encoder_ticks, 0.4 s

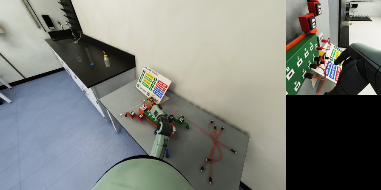R joints 23 -3 131 25 -65 -83, 586 -145 170, 63 -52 -58, 69 71 11, 63, tips 20 2 149, 19 115 151, 8 52 89, -13 48 79. Torso joints 623. Base. Head 0 44. Camera 113 -1 807, 72 0 -69, 0 -100 0
2315,2009,3534,2331,1312,1104,63,20,2,149,19,115,151,8,52,89,-13,48,79,623,0,0,2048,2048,2548

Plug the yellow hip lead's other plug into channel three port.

2248,2131,3514,2132,1086,1467,39,20,20,149,20,98,150,8,53,89,-13,48,79,623,0,0,2048,2048,2548
